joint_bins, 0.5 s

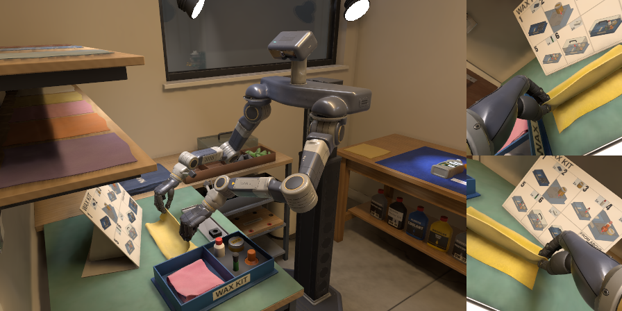R joints 64 37 -80 92 26 -51 25, 566 -224 870, 18 13 -98, 98 1 18, 0, tips 14 40 125, 24 50 125, 7 52 127, -10 43 56, -22 42 51. L joints 24 66 -104 86 17 -58 86, 567 19 872, 18 -9 -98, -98 7 -18, 0, tips 16 -40 124, 25 -50 126, 6 -48 125, -10 -43 56, -22 -42 51. Torso joints 616. Base. Camera 955 988 1576, -49 -80 -35, -85 53 -3

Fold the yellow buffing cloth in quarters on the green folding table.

94 160 152 112 156 104 135 0 128 128 128 128 128 128 128 128 128 128 128 128 128 128 128 118 149 146 109 179 130 95 0 128 128 128 128 128 128 128 128 128 128 128 128 128 128 128 129 128 128 128
